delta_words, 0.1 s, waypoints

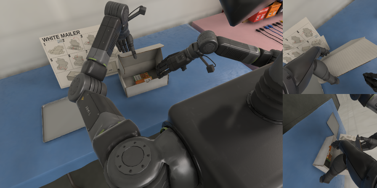R 118 547 574, -14 92 38, -95 -1 -32, 96, tips 15 -19 119, 21 113 120, 4 113 121, -13 114 118, -28 110 98. L -74 461 634, 25 94 -25, 32 -32 -89, 96, tips 15 9 123, 21 -105 124, 4 -105 126, -13 -106 121, -28 -103 103. Base. Camera 1454, -5 77 63, 100 6 0

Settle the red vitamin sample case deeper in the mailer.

R left 70 down 10 near 10 tipaway 5 cw 1 tipleft 3i500501499m500499500r500500500l500501500 L right 0t500498500i501500501m500500500r500500500l500501500 B500500500
